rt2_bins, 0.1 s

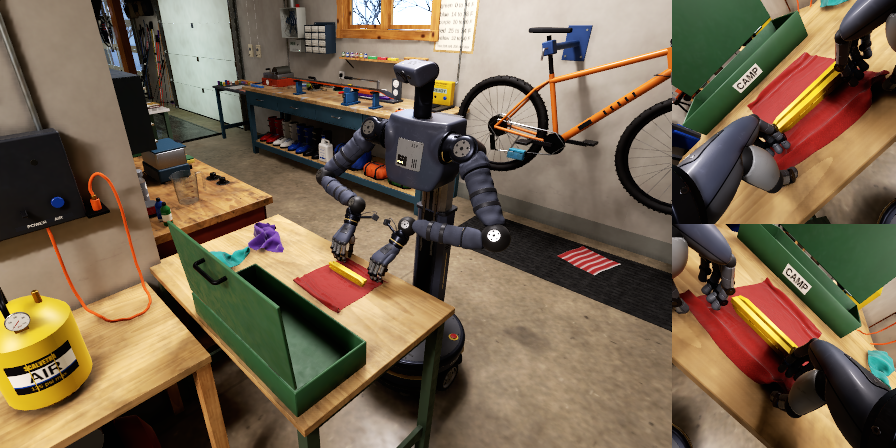R 391 -82 24, 4 5 -100, 98 21 5, 30, tips 15 25 124, 21 69 125, 4 69 125, -13 69 122, -27 71 109. L 392 96 24, 4 -5 -100, -98 20 -5, 29, tips 15 -25 125, 21 -69 126, 4 -69 126, -13 -69 122, -28 -71 109. Base. Camera 1371 953 926, -59 -66 -46, -74 68 -2

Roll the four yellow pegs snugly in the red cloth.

0 128 129 131 128 128 128 174 128 127 128 128 128 128 128 128 128 128 129 128 128 129 128 128 129 130 128 128 128 176 128 128 128 128 128 128 128 128 128 128 128 128 128 127 128 128 128 128
